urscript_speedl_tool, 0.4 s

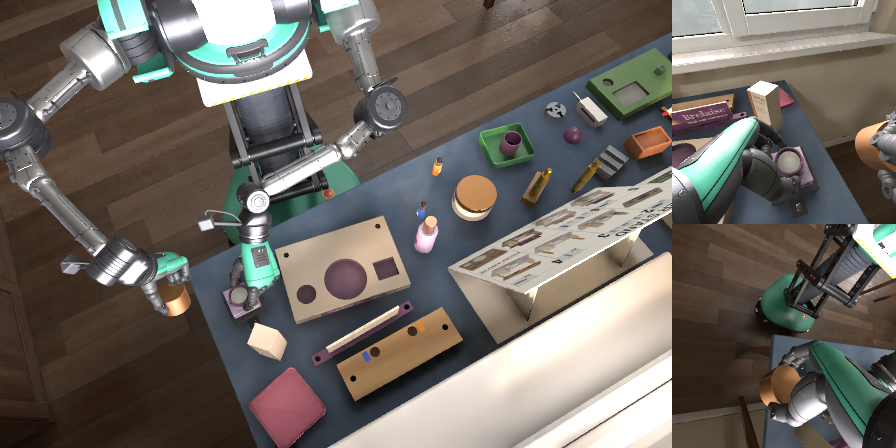R -380 911 258, 7 89 -46, 9 45 89, 51, tips 15 13 124, 24 79 125, 6 81 125, -10 43 56, -22 41 51. L -251 965 275, -46 84 -27, -50 0 86, 31, tips 16 -15 124, 15 -77 126, 7 -45 62, -10 -42 56, -22 -42 51. Base. Camera 1026, -5 91 41, 100 5 0

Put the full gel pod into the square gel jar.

speedl(in_tool([0.000, 0.000, 0.000, 0.00, 0.00, 0.00]), a=5) # right
rq_move(159) # right
set_thumb([0.000, 0.000, 0.000]) # right
set_index([0.000, 0.000, 0.000]) # right
set_middle([0.000, 0.000, 0.000]) # right
set_ring([0.000, 0.000, 0.000]) # right
set_little([0.000, 0.000, 0.000]) # right
speedl(in_tool([0.003, 0.001, -0.008, 0.00, 0.00, 0.00]), a=5) # left
rq_move(161) # left
set_thumb([0.000, 0.000, 0.000]) # left
set_index([0.000, -0.003, 0.000]) # left
set_middle([0.000, 0.001, 0.020]) # left
set_ring([0.000, 0.003, 0.015]) # left
set_little([0.001, 0.004, 0.011]) # left
set_base([0.000, 0.000, 0.000])
